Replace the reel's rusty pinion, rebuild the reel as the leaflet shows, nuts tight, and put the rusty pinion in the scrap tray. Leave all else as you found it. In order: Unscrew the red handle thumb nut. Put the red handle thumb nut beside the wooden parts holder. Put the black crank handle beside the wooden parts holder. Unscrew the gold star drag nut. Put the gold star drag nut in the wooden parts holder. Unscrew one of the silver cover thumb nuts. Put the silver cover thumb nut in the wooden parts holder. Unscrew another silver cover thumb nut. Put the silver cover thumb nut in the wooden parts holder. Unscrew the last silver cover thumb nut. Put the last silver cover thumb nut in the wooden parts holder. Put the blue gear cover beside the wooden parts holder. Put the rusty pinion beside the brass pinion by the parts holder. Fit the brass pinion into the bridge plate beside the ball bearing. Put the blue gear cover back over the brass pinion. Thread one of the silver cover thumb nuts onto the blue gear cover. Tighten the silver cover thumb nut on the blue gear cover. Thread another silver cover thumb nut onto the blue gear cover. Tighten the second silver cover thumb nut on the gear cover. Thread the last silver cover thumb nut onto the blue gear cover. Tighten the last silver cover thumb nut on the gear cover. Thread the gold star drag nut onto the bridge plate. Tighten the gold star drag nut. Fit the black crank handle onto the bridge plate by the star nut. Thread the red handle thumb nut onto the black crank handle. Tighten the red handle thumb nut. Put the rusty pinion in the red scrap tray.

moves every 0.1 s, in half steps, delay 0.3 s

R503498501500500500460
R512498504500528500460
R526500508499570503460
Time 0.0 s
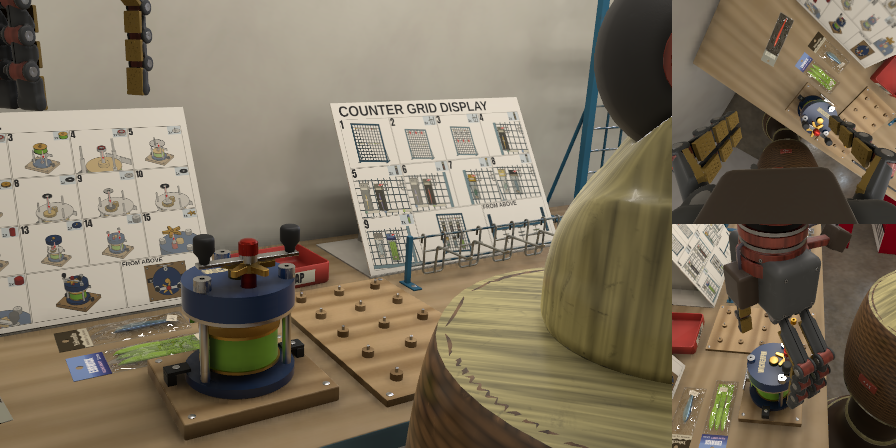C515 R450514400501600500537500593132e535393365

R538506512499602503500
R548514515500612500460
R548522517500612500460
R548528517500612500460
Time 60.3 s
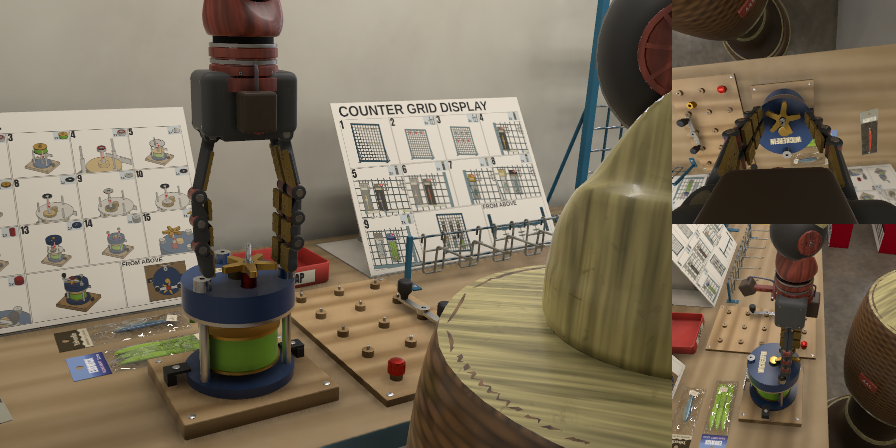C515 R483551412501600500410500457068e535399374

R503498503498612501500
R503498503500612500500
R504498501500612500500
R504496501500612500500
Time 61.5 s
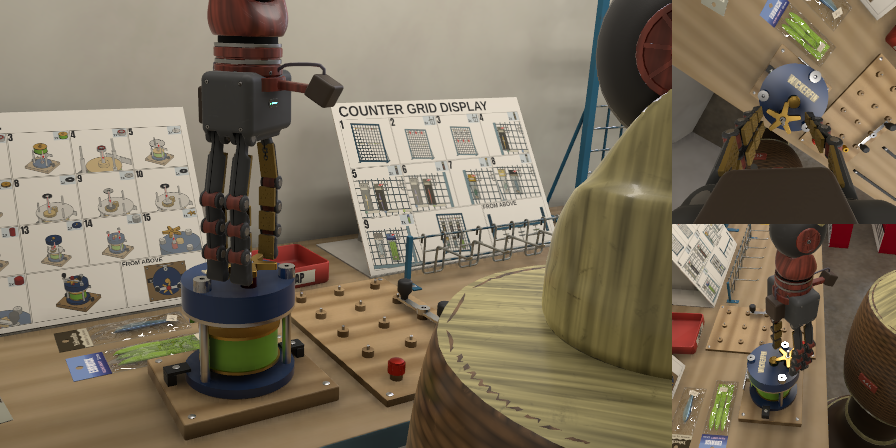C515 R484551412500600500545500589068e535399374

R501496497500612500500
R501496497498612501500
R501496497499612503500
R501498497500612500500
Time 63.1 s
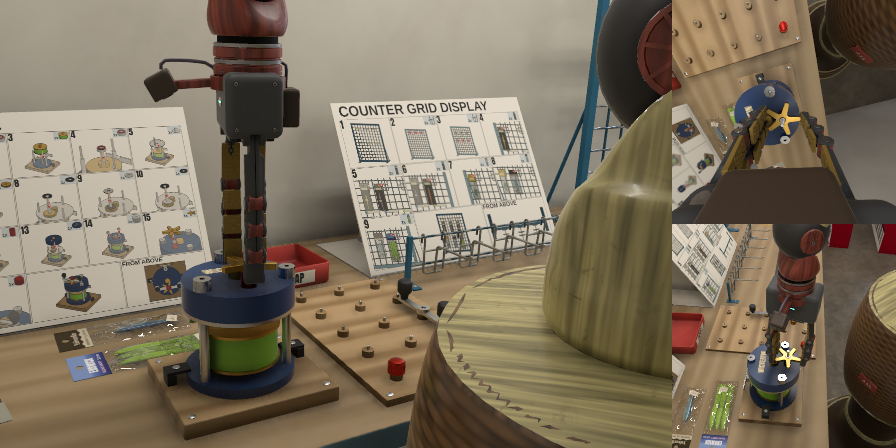C515 R484551411500600500527500404052e536399373

R503498501500388500500
R503498501500390500500
R503498501500388500500
R503498501500388500500
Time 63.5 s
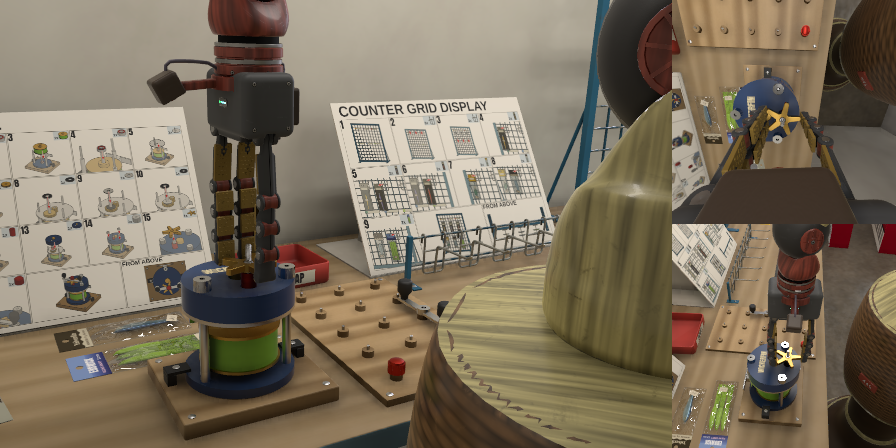C515 R484551412500600500563500422052e536399373

R503498501502386499500
R503498501502388499490
R502498499502388499500
R502498499500388500500
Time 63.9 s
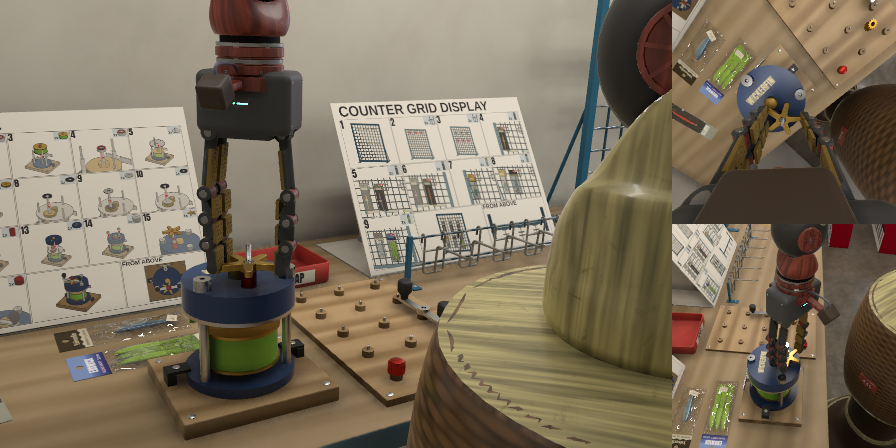C515 R484551412500600500599500490052e536399374

R502498499500386500500
R502498499500386500500
R502498499502388499500
R502498499502388499500
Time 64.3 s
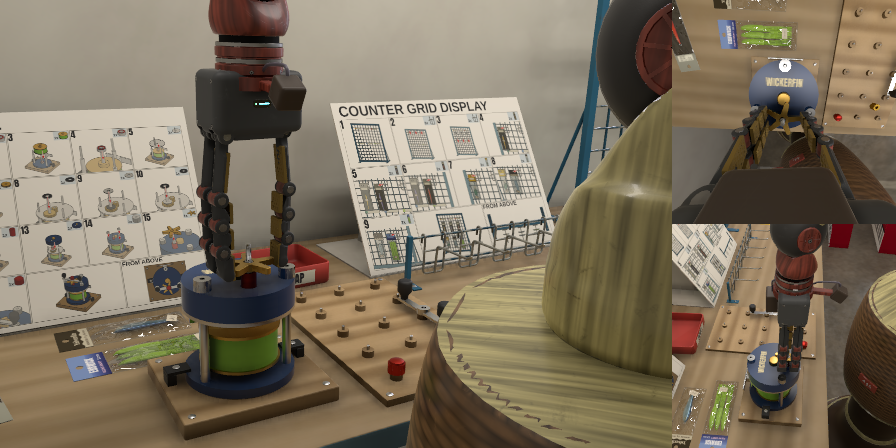C515 R484551412500600500577500564052e536399374

R502498499502388499500
R502498499502388499500
R502498499502388499500
R501498497502386499500
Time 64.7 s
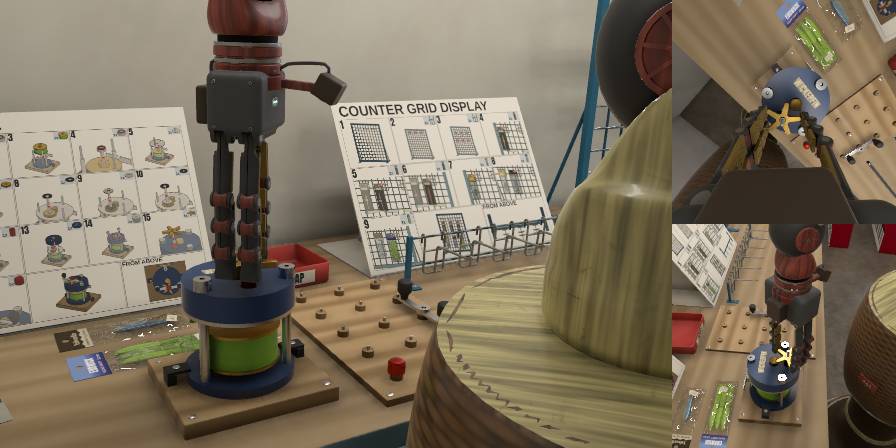C515 R484551412500600500508500600052e536399374

R501498497502386499500
R501498497503388501500
R501498497503388501500
R501498497503388501500
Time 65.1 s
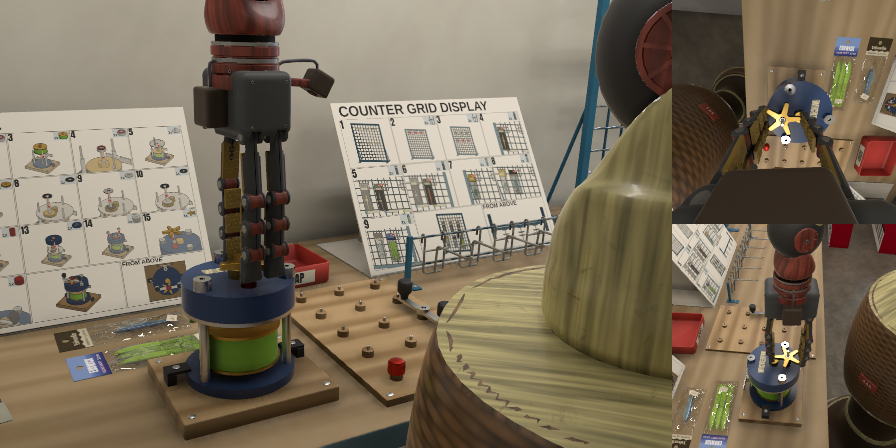C515 R483551412500600499434501575052e535399374

R503498497503388501500
R503498497503388501516
R504498499501386502500
R504498499501394502500
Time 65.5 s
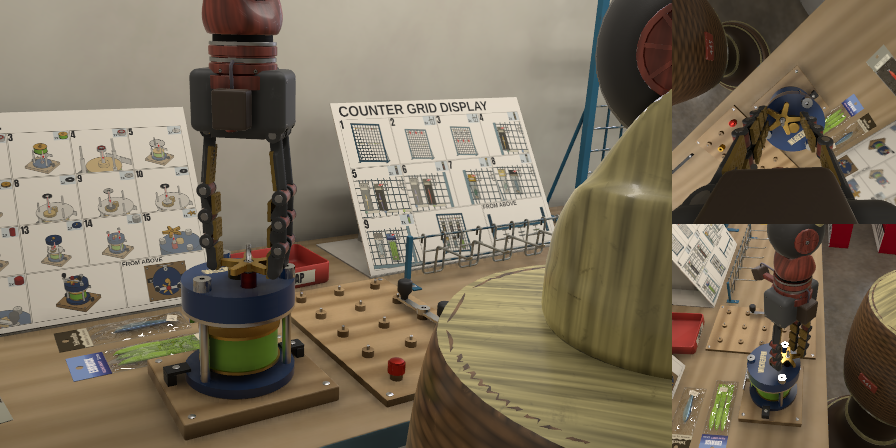C515 R483551412501600499400501506052e535399374

R504498499501432502500
R502496499501472502500
R502496499501496502500
hold
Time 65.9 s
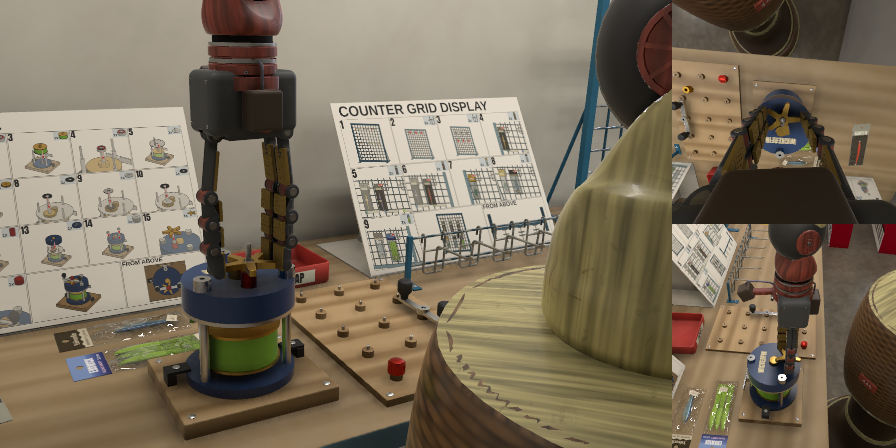C515 R483551411501600499419501442054e535399374

hold
hold
R501496502500544500500
R501496502500588500500
R501496502500612500500
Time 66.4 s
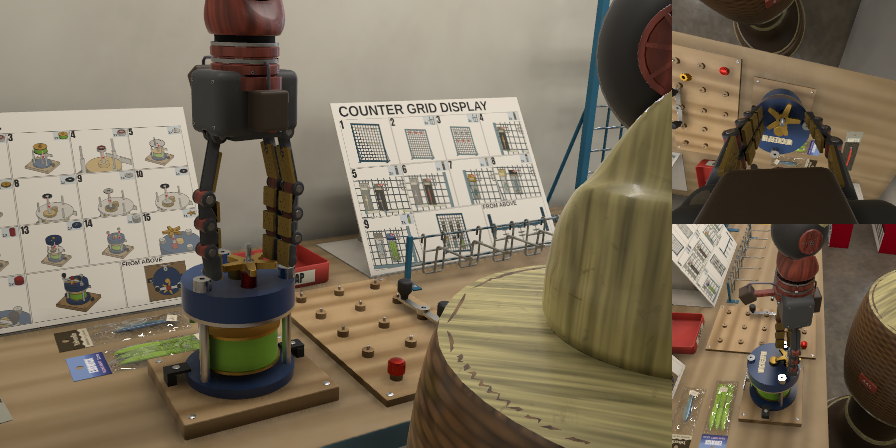C515 R484551411500600500426500432068e536399373

R503498501500614500500
R503498501500614500500
R503498501500612500500
R503498503500612500500
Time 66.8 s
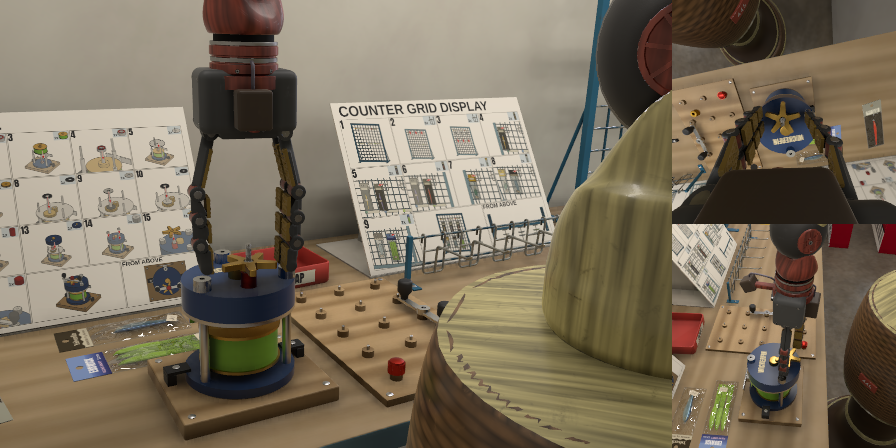C515 R483551412500600500403500475068e535399373

R503498503500614500500
R503496501501614502500
R503496501501612502500
R504496501498612501500
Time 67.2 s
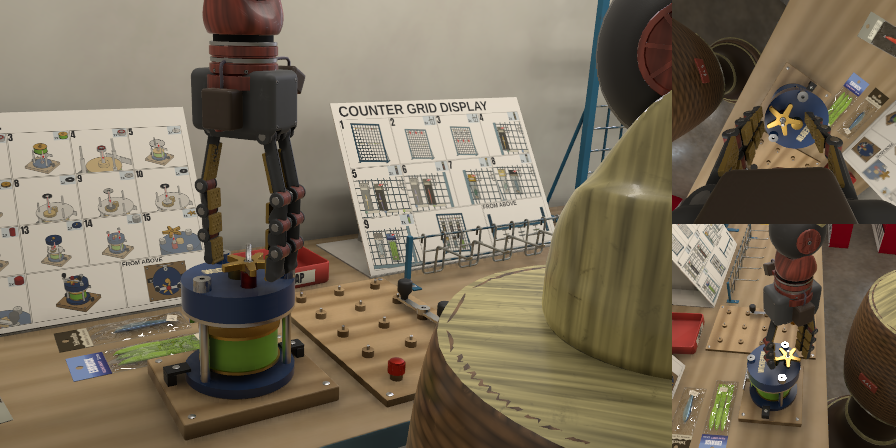C515 R483551412501600500415500552068e535399374

R504498501498612501500
R504498501500612500500
R504498499500612500500
R504496499500612500500
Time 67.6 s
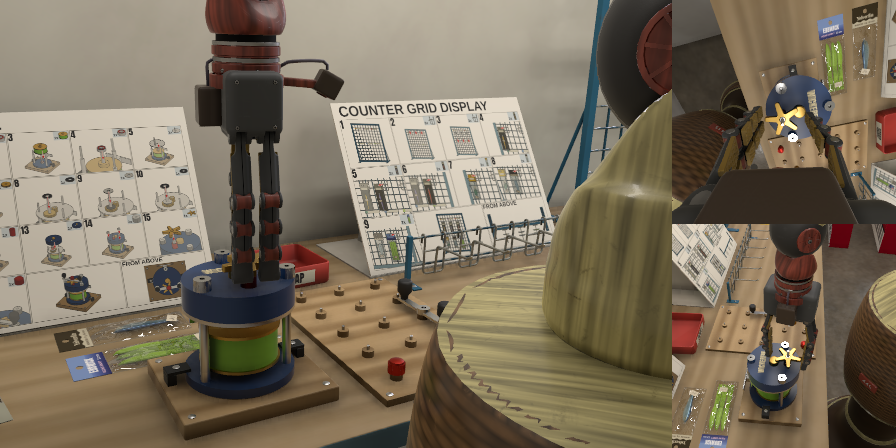C515 R484551412500600500478500598068e536399374

R504496499498614501500
R504498499498614501500
R503498497500612500500
R503498497500612500500
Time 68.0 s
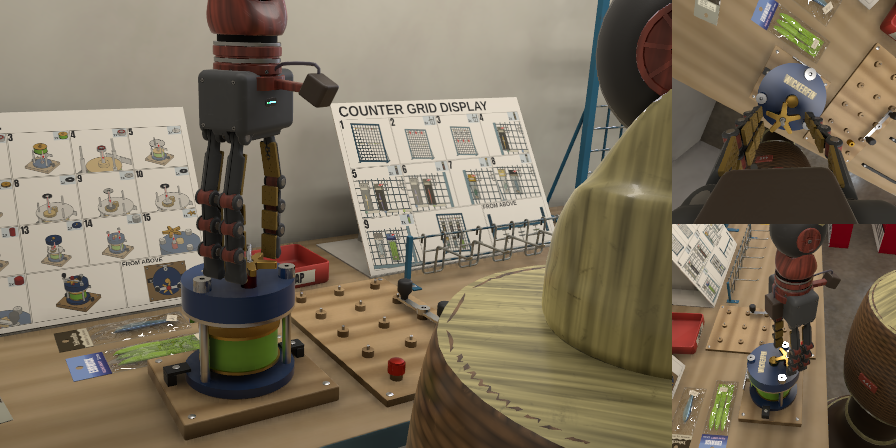C515 R484551412500600500554500584068e536399373

R503496497500612500500
R503496497498612501500
R501496497498612501500
R501498497500614500500
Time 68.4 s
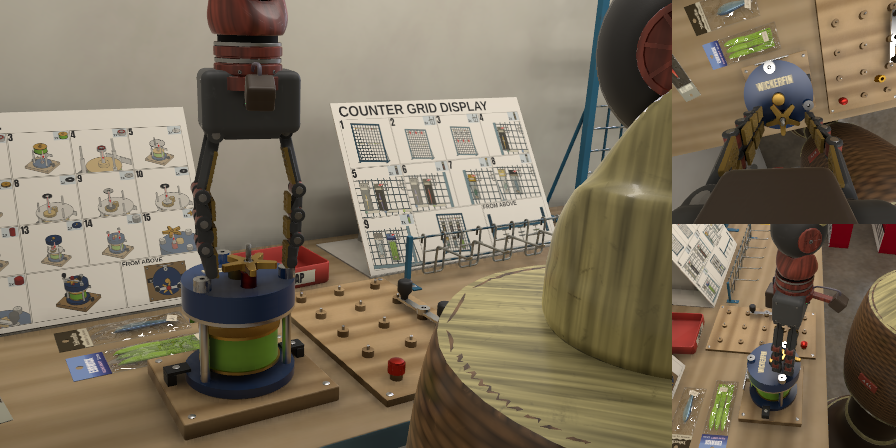C515 R484551412500600500596500529068e536399373

R501498497500614500476
R499498498500612500500
R500496500500604500500
R500498500500568500500
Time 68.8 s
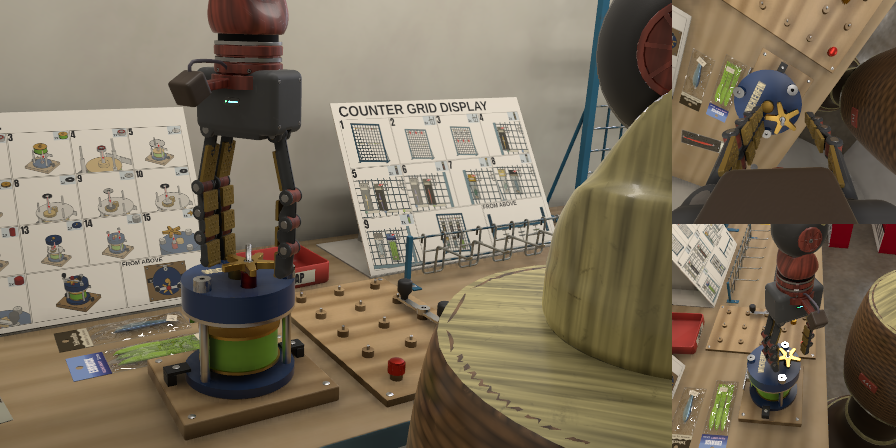C515 R484551412500600500582500443068e536399373

R502498499501528502500
hold
hold
hold
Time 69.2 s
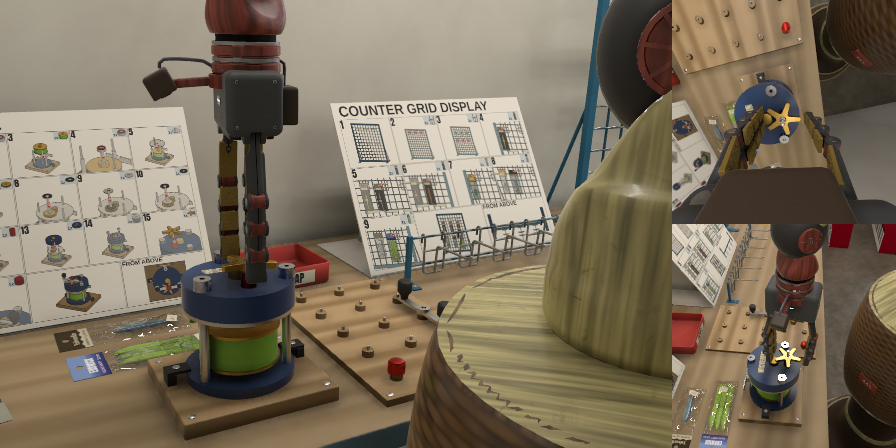C515 R484551411501600500528500404062e536399373

hold
R502496499500456500500
R504496501500412500500
R504496501500388500500
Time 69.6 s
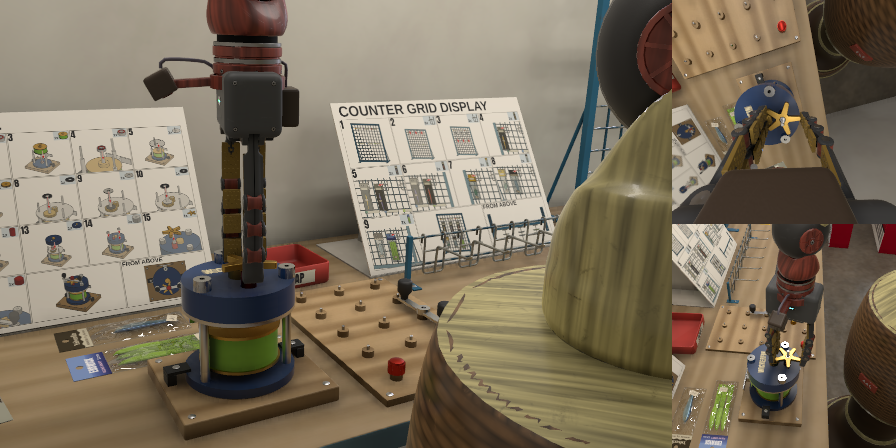C515 R484551411500600500526500403052e536399373

R504496501502388499500
R503496501502388499500
R503496501502388499500
R503496501500386500500
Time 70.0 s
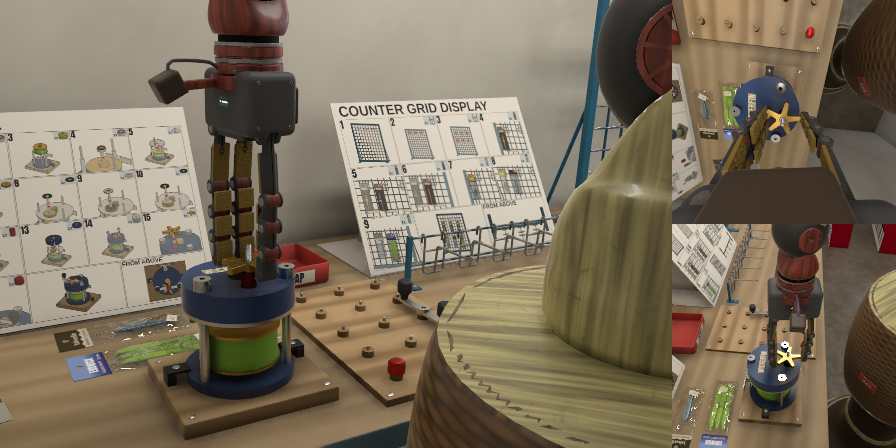C515 R484551411500600500568500427052e536399373

R503496501500386500500
R501496502500388500500
R501496502500388500500
R501496502501388502500
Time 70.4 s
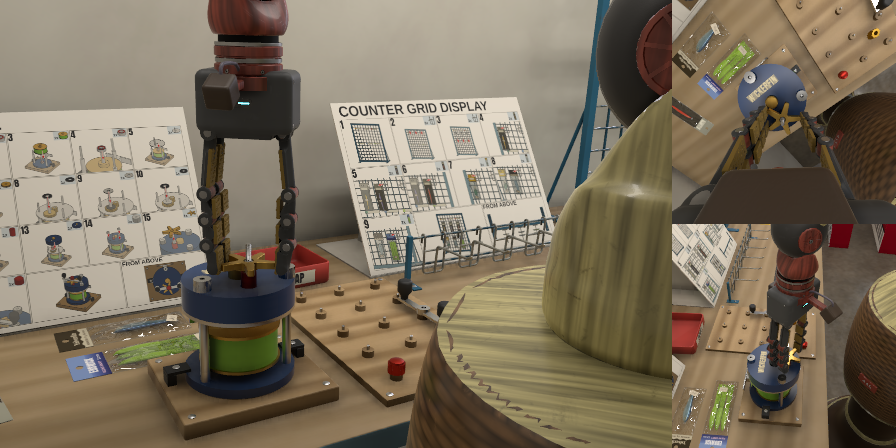C515 R484551412500600500600500498052e536399373

R501496502501388502500
R500496500502386499500
R500496500501386502500
R500496500501388502500
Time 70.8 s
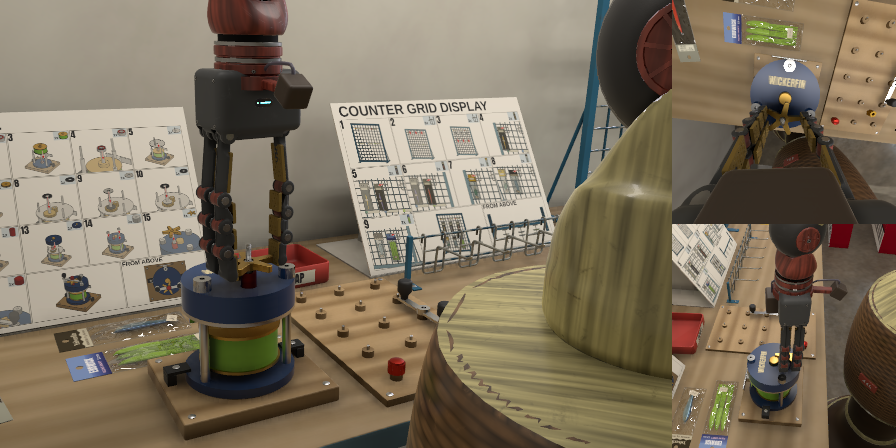C515 R484551412500600500571500570052e536399374

R500496500502388499500
R500496500500388500500
R499496498500388500500
R499496498503388501500
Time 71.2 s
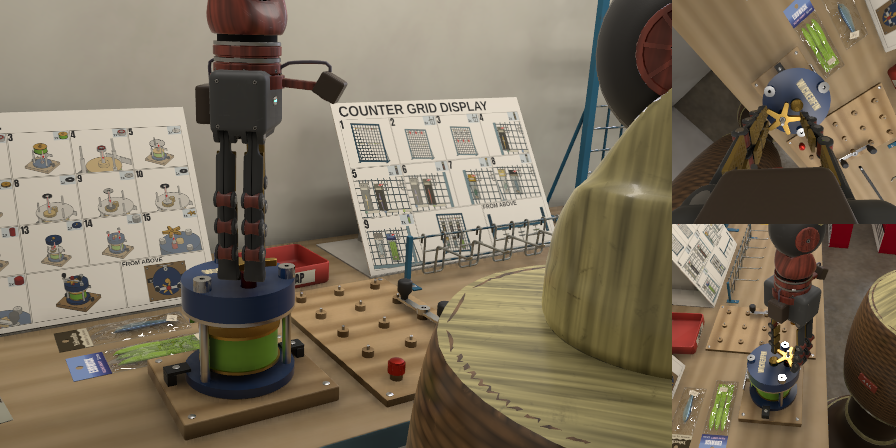C515 R484551412500600500500500600052e536399374

R501496497501386502500
R501496497500386500500
R501496497503388501500
R501496497503388501500
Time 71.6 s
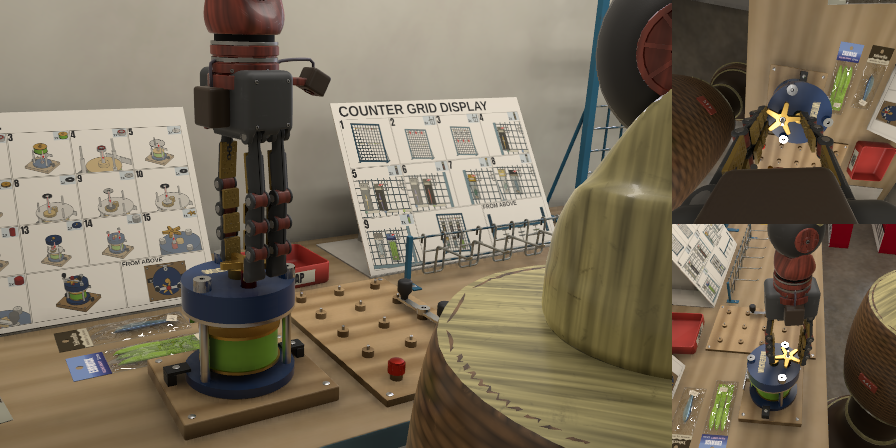C515 R483551412500600500429500570052e536399374

R501496497501388502516
R503496497501388502500
R503496497501394502500
R504496499501430502500
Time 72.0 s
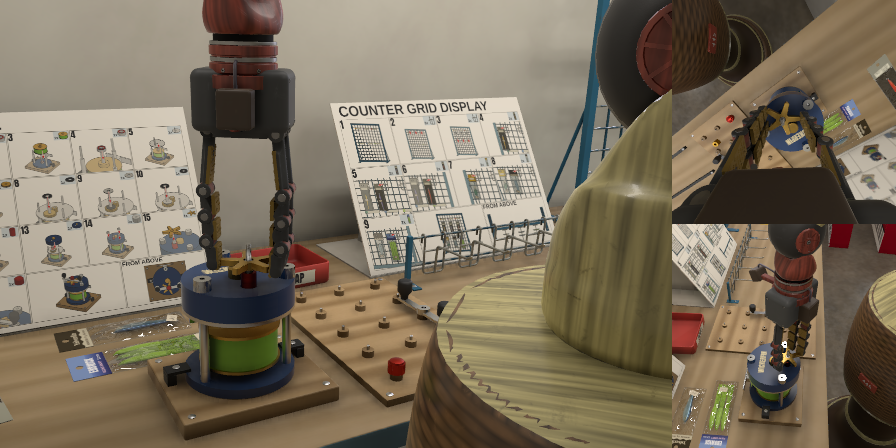C515 R483551412501600500400501498052e536399373

R502496499
hold
hold
hold
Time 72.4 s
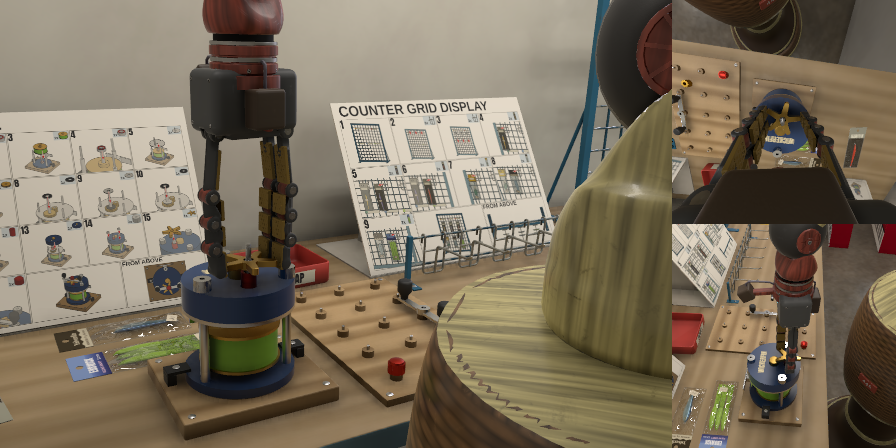C515 R483551412500600500424500435055e536399373

hold
R502498499500542500500
R503498501500586500500
R503498501500610500500
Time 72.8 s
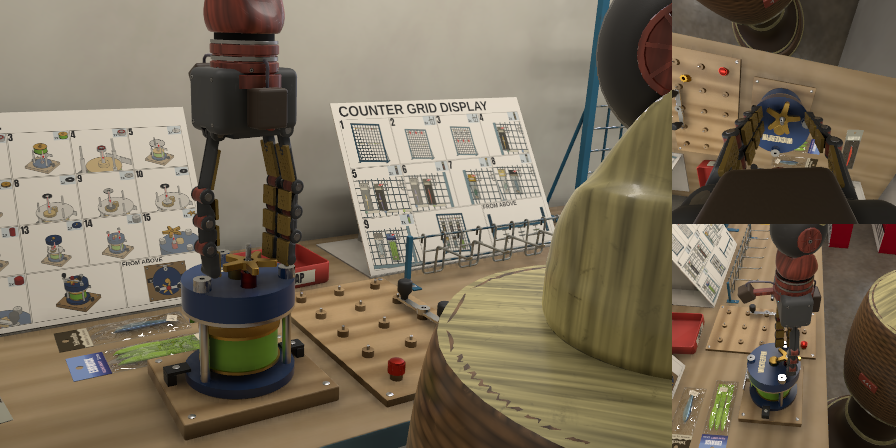C515 R483551412500600500425500434068e536399373

R503496501500610500500
R503496501500610500500
R503496501500610500500
R503498501500610500500
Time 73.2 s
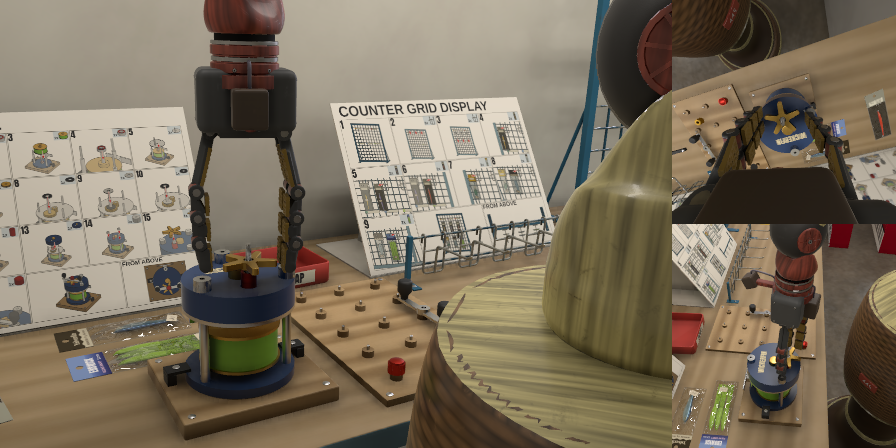C515 R483551412500600500401500485068e536399373

R503498501498610501500
R503498501498610501500
R505496502500610500500
R504496501500610500500
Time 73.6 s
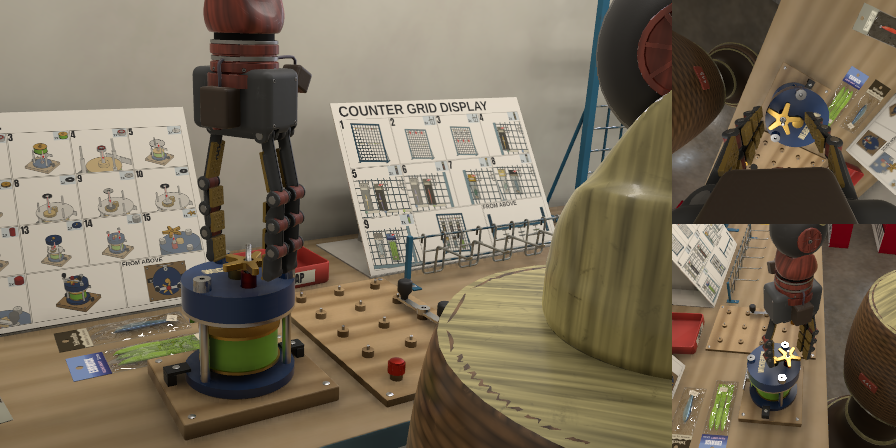C515 R483551412500600500414500551068e536399373

R504498501500610500500
R504498499500610500500
R504498499500610500500
R504496499500610500500
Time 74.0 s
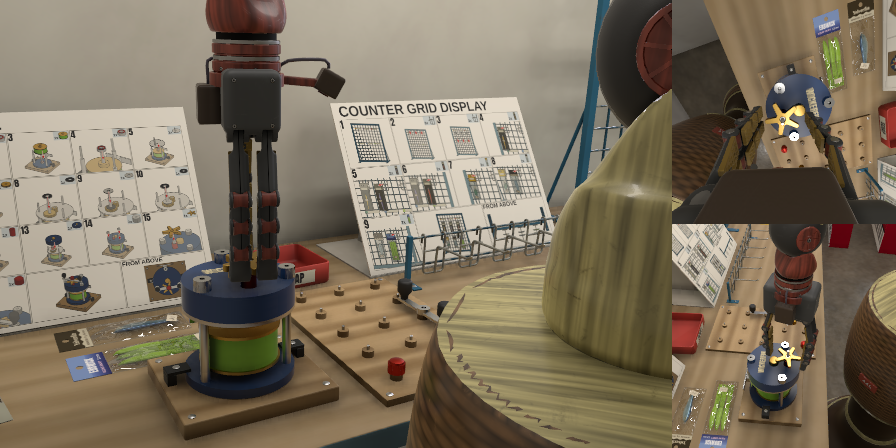C515 R484551412500600500484500599068e536399373

R506498498498610501500
R504498499498610501500
R504498499500610500500
R504496499500610500500
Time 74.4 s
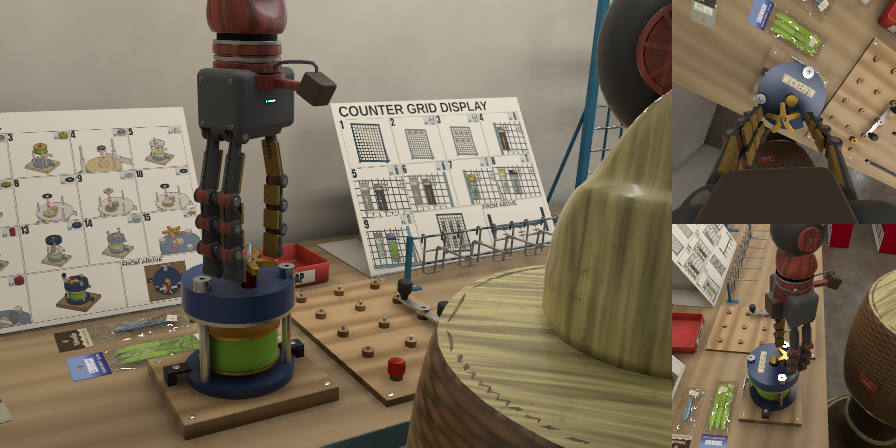C515 R484551412500600500558500581068e536399373

R503496497500610500500
R501496497500610500500
R501498497500610500500
R501498497499610503500
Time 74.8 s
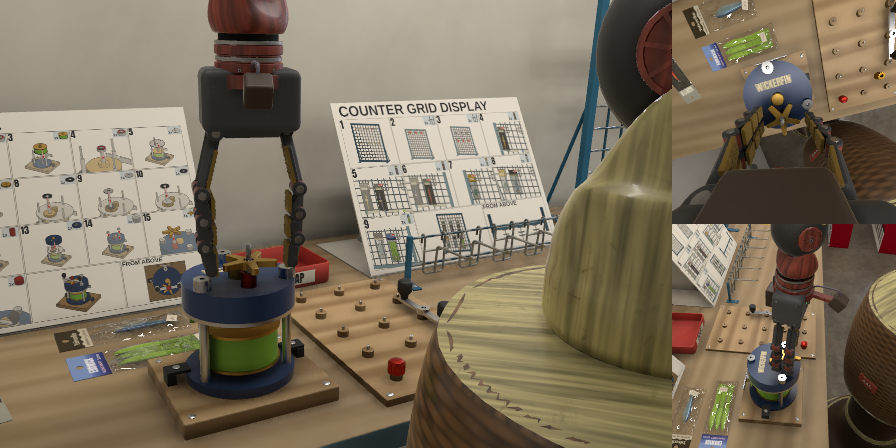C515 R484551412500600500599500517068e536399373

R501498497499610503476
R501496497500610500500
R501498497500602500500
R499498498500566500500
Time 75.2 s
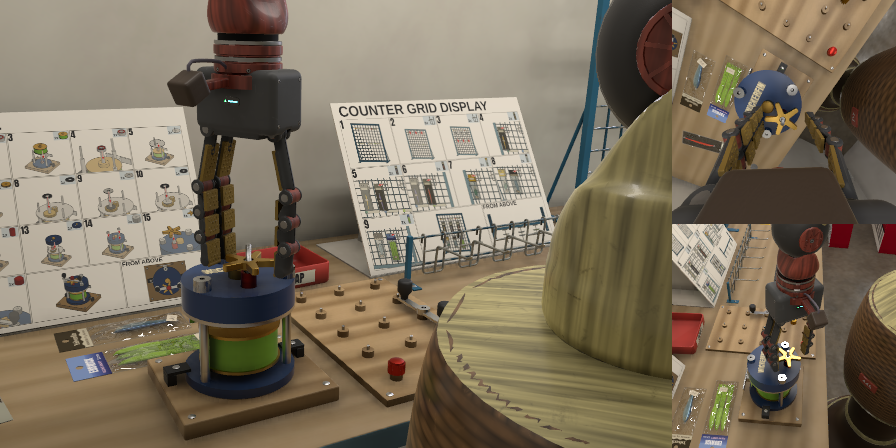C515 R484551412500600500582500443068e536399373

R502498499500528500500
hold
hold
hold
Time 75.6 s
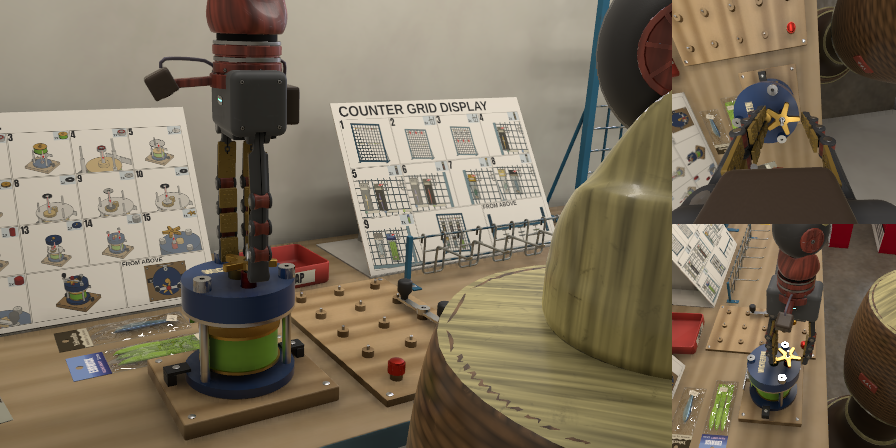C515 R484551411500600500537500407053e536399373

hold
R504496499500456500500
R504496501500412500490
R504496501500390500500
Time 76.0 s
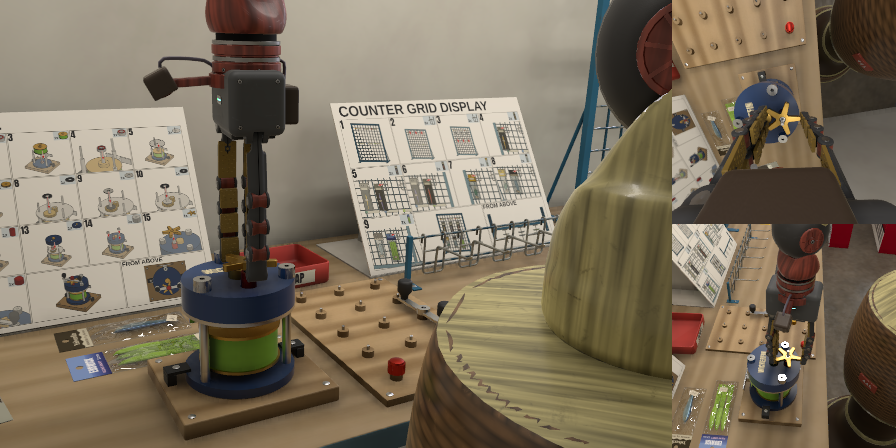C515 R484551411500600500536500407052e536399373

R504496501500390500500
R504496501500390500500
R503496501500390500500
R503496501500390500500
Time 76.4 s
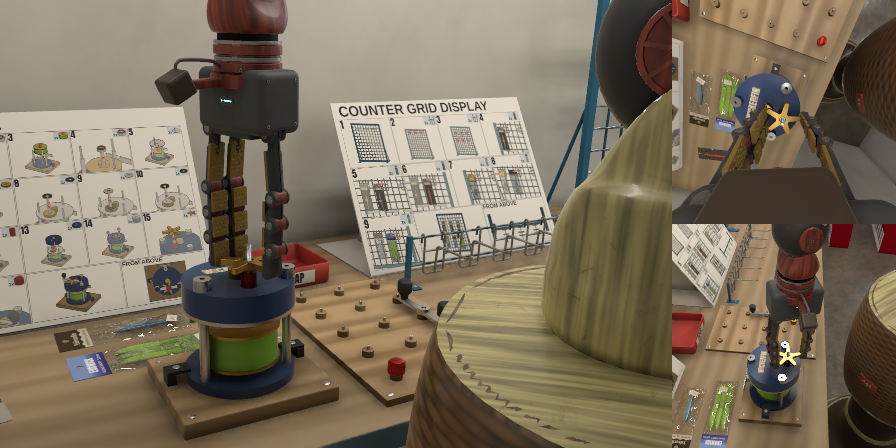C515 R484551412500600500581500442052e537399373

R503496501500390500500
R503496501500390500500
R501496502500388500500
R500496500500388500500
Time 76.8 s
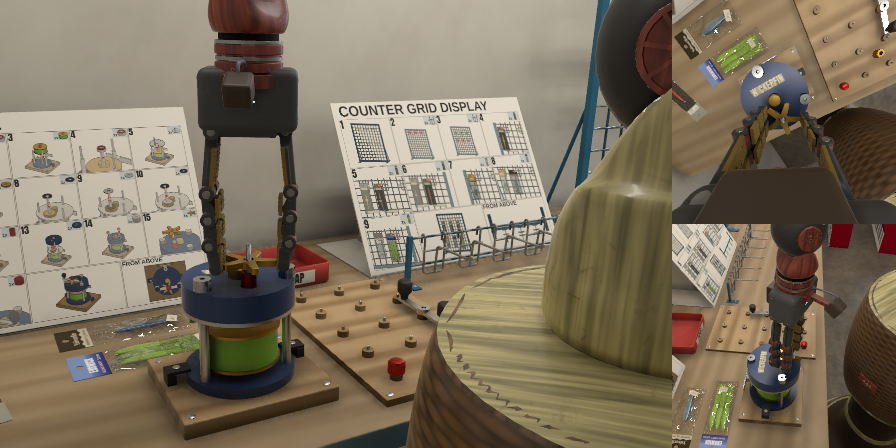C515 R484551412500600500599500516052e537399373

R500496500501390502500
R500496500501390502500
R500496500502390499500
R500496500500390500500
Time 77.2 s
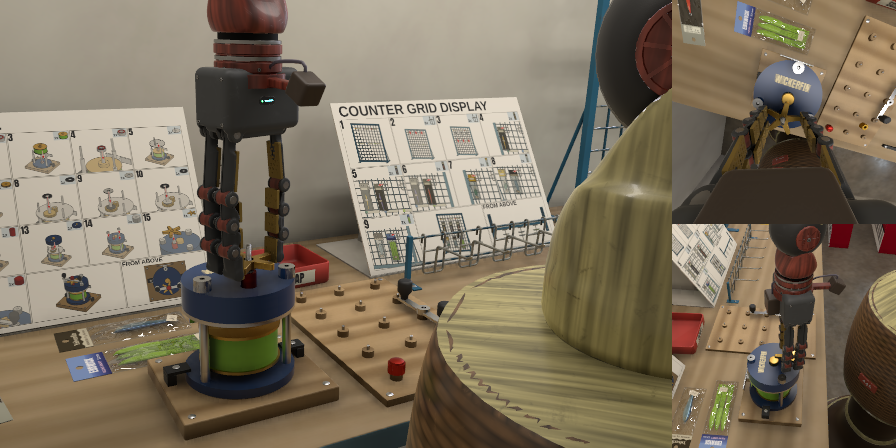C515 R484551412500600500559500581052e536399373

R499496498501390502500
R499496498503388501500
R499496498500388500500
R501496497500390500500
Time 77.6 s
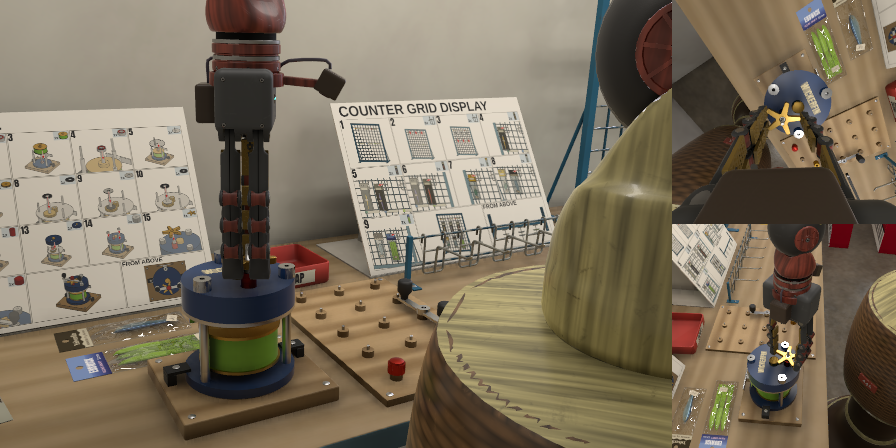C515 R484551412500600499495501600052e536399373

R501496497501390502500
R501496497501390502500
R501496496501388502500
R503496497501388502500
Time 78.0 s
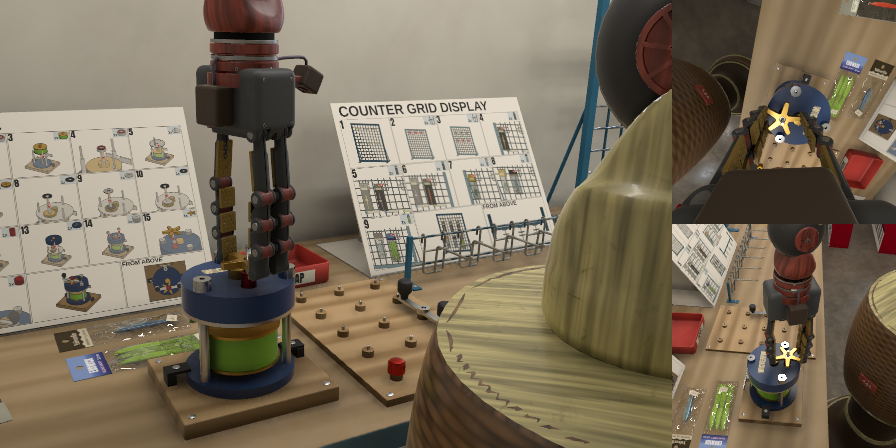C515 R483551412500600500420501559052e536399373

R503496497501390502516
R503496497501390502500
R503496497501398502500
R503496497501434502500
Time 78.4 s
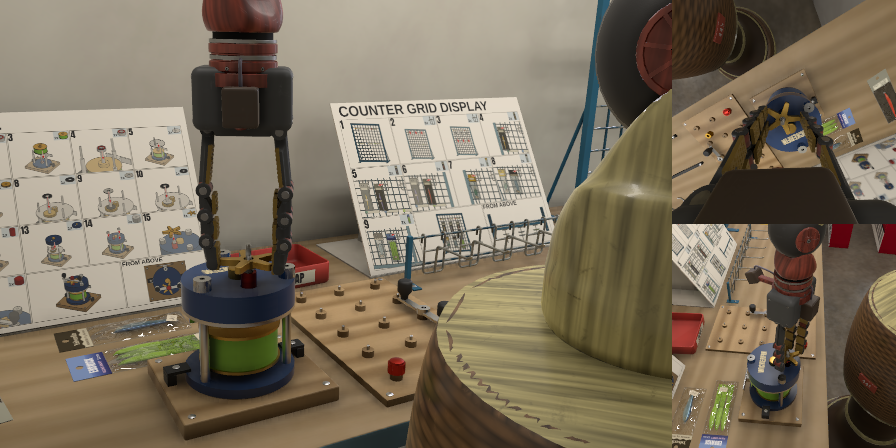C515 R483551412501600500400501495052e536399373

R503496497501472502500
R502496499
hold
hold
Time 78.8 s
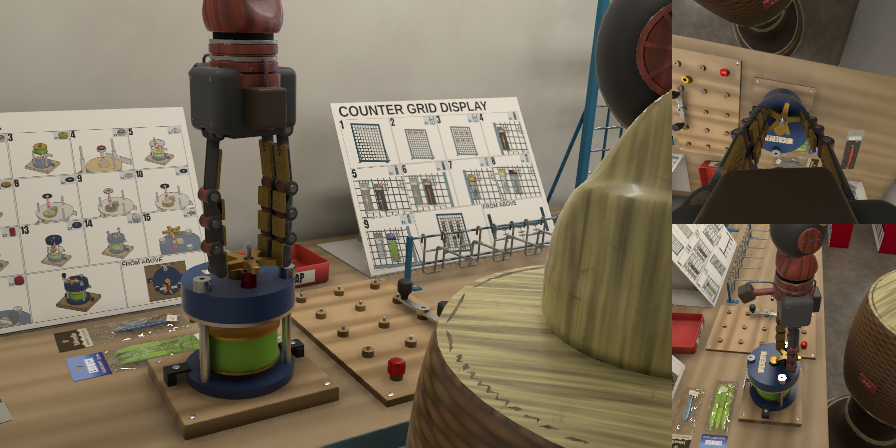C515 R483551411500600500426500433057e536399373

hold
hold
hold
R502498499500544500500
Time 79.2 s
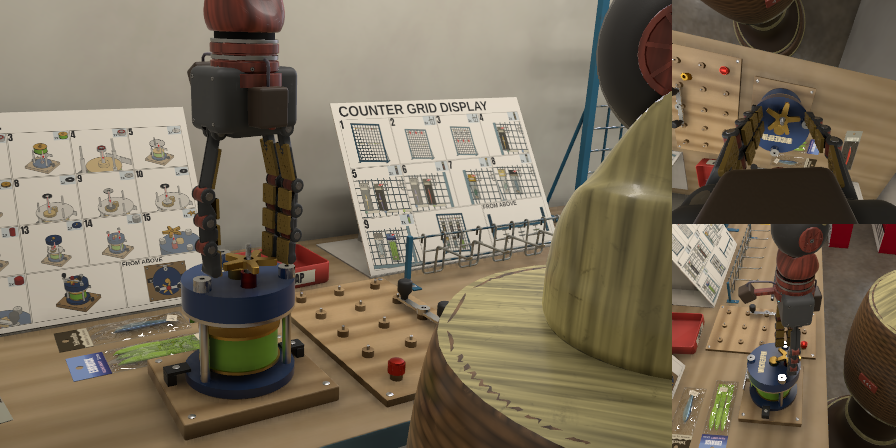C515 R483551411500600500426500432068e536399373

R503498501500588500500
R501496502500610500500
R501496502500610500500
R503498501498610501500
R503498503498610501500
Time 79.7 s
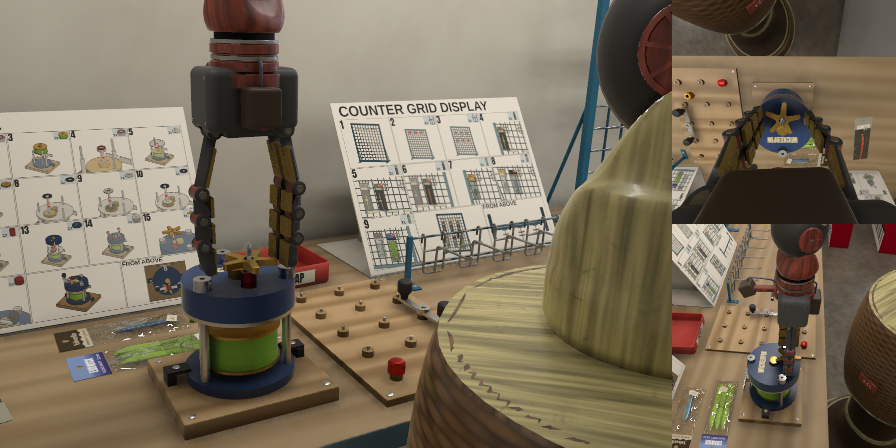C515 R483551411500600500410500456068e536399373

R503498503500610500500
R503496501500610500500
R503496501500610500500
R504496501500610500500
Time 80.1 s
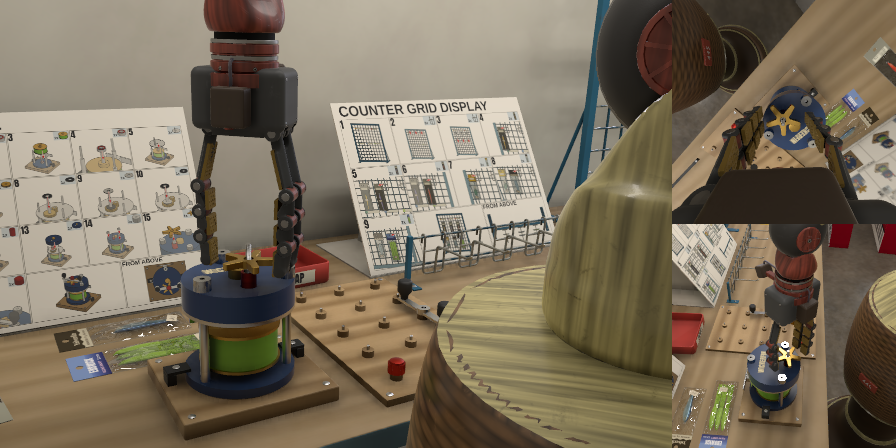C515 R483551412500600499405500532068e536399373

R504498501500610500500
R504498501500610500500
R504498501500610500500
R504498499500610500500
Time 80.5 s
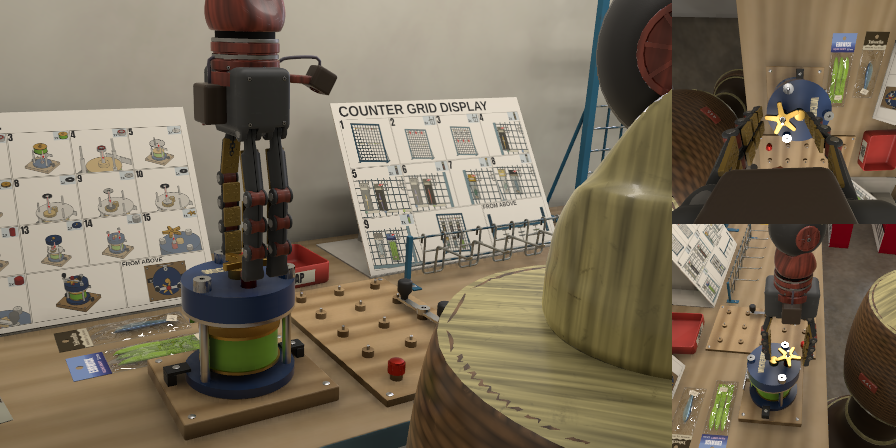C515 R484550412500600500447500585068e536399373

R504498499498610501500
R504496499498610501500
R504496499500610500500
R504496499500610500500
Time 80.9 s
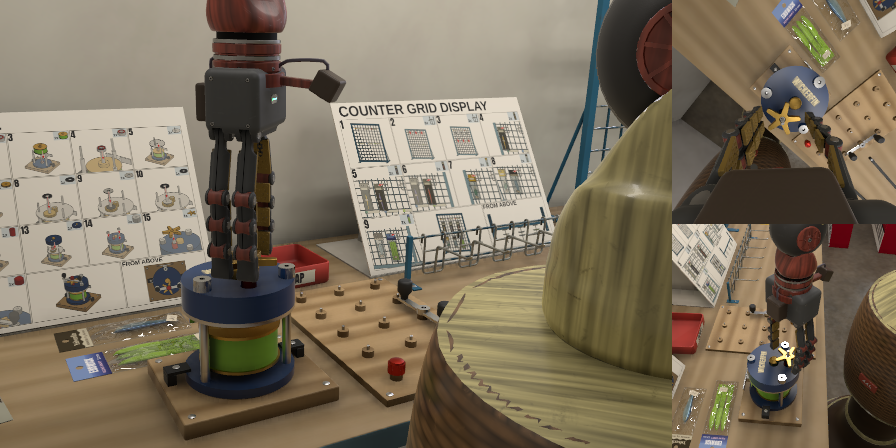C515 R484551412500600500531500595068e536399373

R503498497500610500500
R503498497500610500500
R503498497500610500500
R501498497499610503500
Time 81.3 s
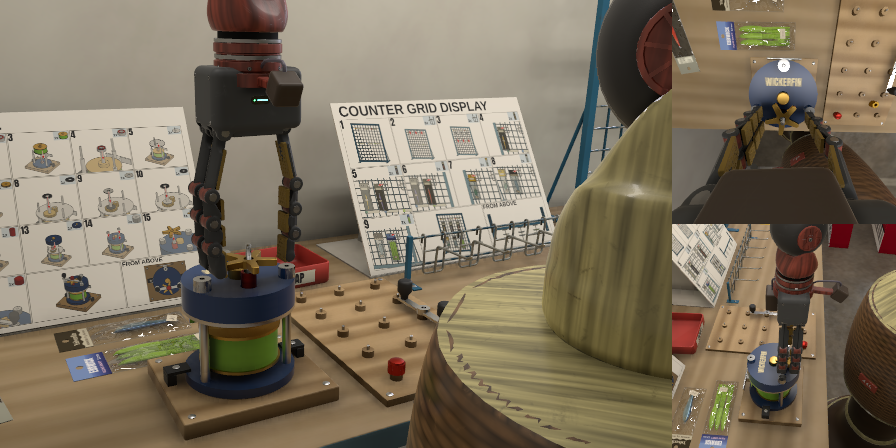C515 R484550412500600500584500554068e537399373

R501498497499610503500
R501496497500610500476
R501496497500610500500
R501496497500602500500
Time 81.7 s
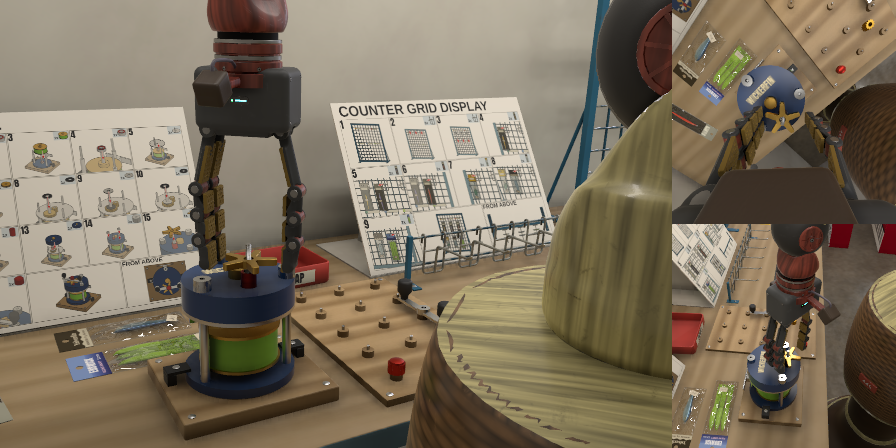C515 R484551412500600500595500470068e537399373

R502498499498566501500
R502498499500528500500
hold
hold
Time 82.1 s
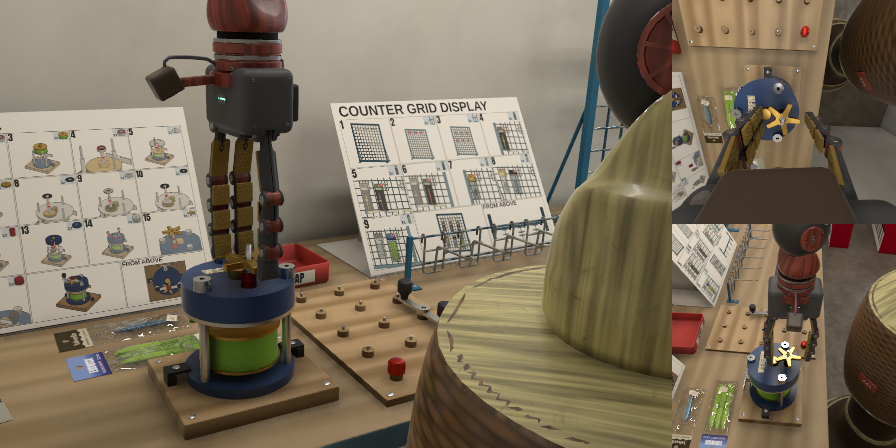C515 R484550411500600500548500412066e537399372

hold
hold
R502498499500456500500
R503498501500412500500
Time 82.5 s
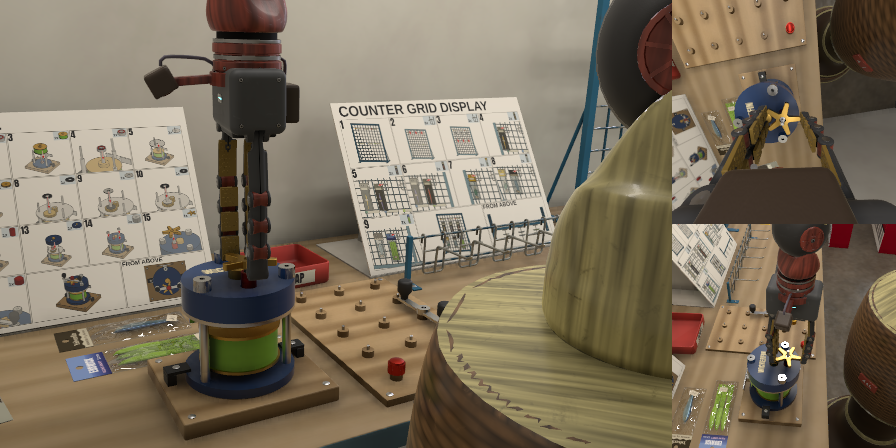C515 R484551411500600500536500407052e537399373

R504498501500390500500
R503498501500390500500
R503498501500390500500
R503498501500390500500
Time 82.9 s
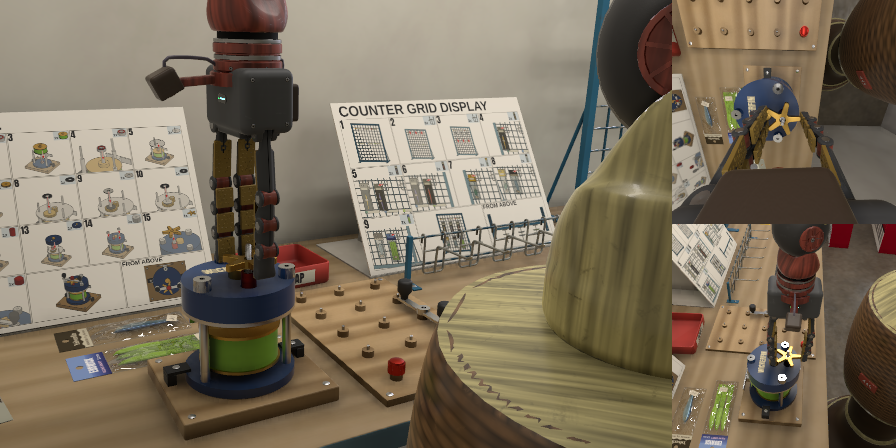C515 R484550412500600500562500421052e537399373

R503498501500390500500
R503498501500390500500
R502498499500390500500
R502498499502388499500
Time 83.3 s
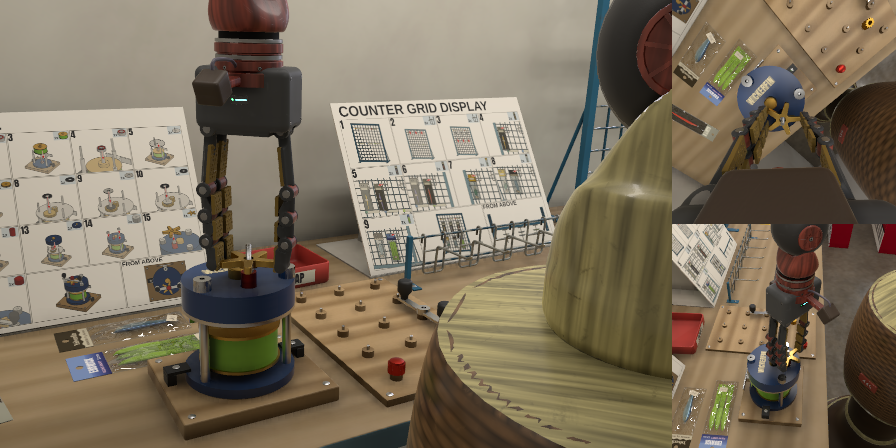C515 R484550412500600500599500487052e537399373

R502498499500388500500
R502498499500390500500
R502496499500390500500
R502496499500390500500
